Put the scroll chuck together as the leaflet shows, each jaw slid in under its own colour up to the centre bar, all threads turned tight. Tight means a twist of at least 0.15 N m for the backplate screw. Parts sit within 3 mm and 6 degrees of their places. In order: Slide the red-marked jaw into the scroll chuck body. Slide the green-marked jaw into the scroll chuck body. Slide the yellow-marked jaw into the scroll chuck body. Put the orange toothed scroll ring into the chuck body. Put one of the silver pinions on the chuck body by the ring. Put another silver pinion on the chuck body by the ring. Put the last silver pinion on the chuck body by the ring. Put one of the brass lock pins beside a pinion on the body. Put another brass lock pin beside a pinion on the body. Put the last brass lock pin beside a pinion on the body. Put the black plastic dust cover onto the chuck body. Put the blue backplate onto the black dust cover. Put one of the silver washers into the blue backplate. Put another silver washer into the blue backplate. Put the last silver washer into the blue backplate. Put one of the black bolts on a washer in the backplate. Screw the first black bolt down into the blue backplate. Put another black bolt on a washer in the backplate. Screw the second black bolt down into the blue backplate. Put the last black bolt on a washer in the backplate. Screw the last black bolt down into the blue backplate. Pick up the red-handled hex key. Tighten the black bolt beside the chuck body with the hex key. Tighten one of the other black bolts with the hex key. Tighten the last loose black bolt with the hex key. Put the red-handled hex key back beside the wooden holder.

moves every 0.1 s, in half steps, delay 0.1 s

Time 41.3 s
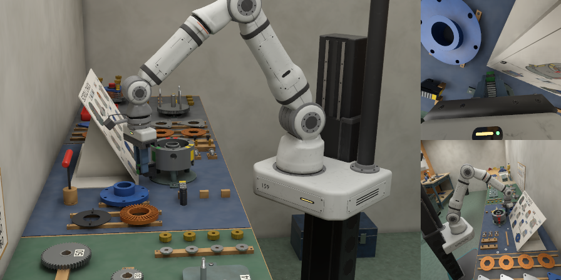C517 R456640639503600503440500580018e524526663

hold
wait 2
R505498505
R511498507
R517498512
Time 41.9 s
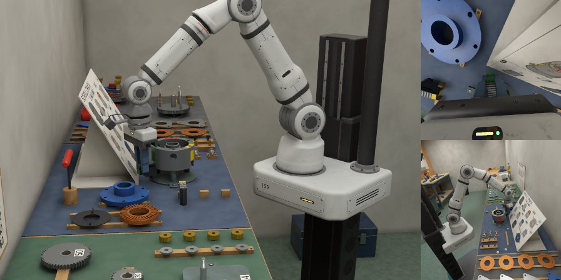C517 R456640639503600503440500580018e524526663

R518498514
R518498514
R513500510500500500510
R507500505500500500507
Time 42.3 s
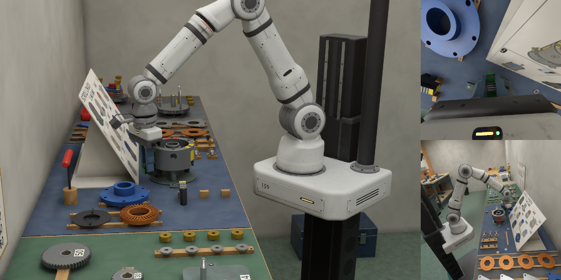C517 R460640641503600503440500580018e526524665

hold
hold
hold
R493500495
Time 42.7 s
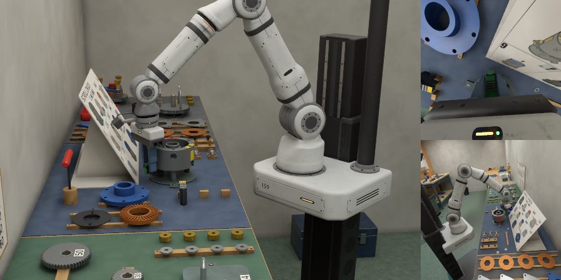C517 R461640642503600503440500580025e527524665

R487500490
R483500488
R487500490
R493498493
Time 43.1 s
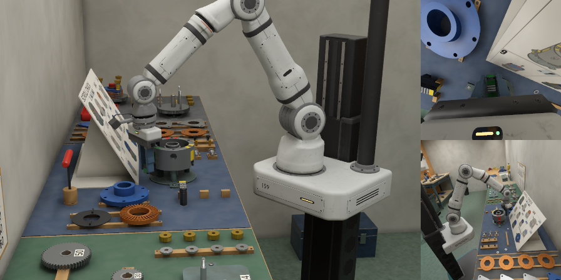C517 R458640641503600503440500580025e525525664

hold
R500500500
R500500500500500500475
hold
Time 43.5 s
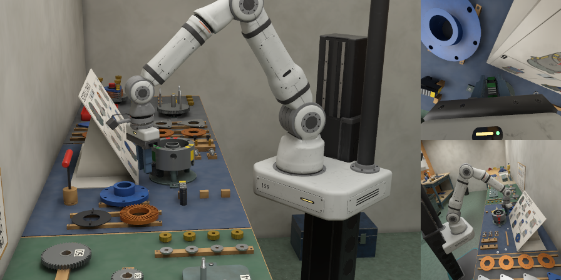C517 R457640640503600503440500580025e524525664

hold
hold
R502500502
R507500507
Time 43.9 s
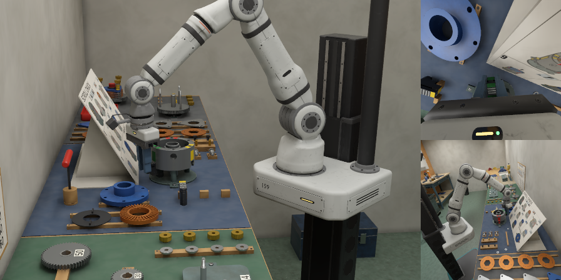C517 R457640640503600503440500580018e525525664

R513500512
R515500512
R513500510
R511500507
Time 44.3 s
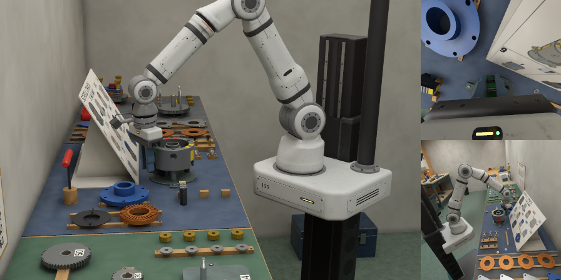C517 R460640642503600503440500580018e526524665

R509500507
hold
hold
hold
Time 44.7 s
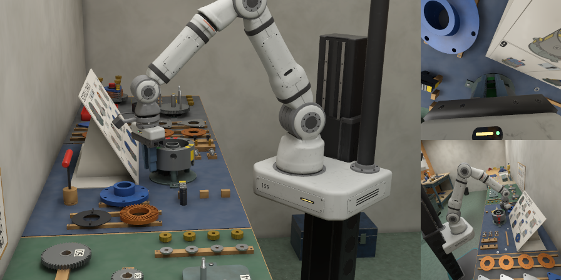C517 R461640642503600503440500580018e527523665

hold
hold
R502500502500500500512
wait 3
R496494498
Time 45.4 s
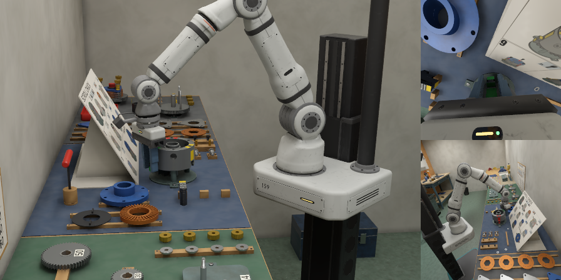C517 R461640643503600503440500580030e527523665

R493484493
R489470489500502500500
R488456486500508498500
R487454478500522498506
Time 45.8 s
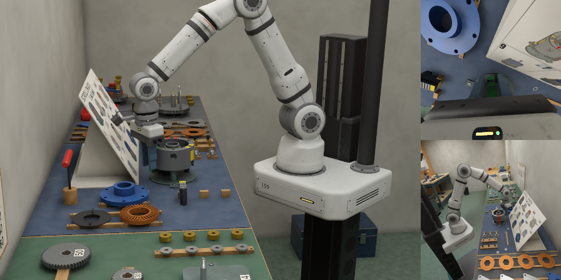C517 R460637642503600503440500580030e528523665

R488462466500544498500
R494474451502568498500
R499480439502586498500
R512486435500598498500
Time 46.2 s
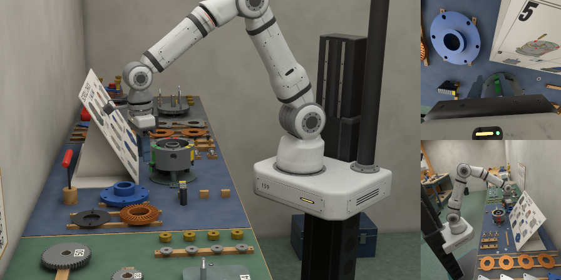C517 R458629635505600502465500594036e528523664

R528492437498604498500
R543500445498604498500
R556508457498604498500
R564512468499604496500
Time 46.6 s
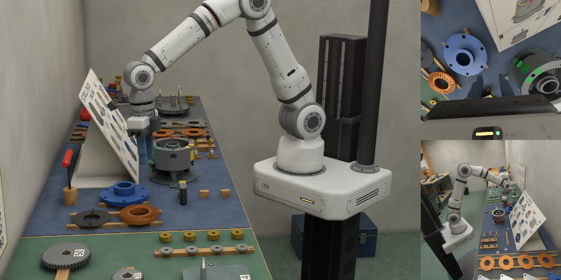C517 R462627623506600497534500594036e530523660

R565514478498600498500
R562514486498590498500
R560516491498576498500
R553514494498562498500
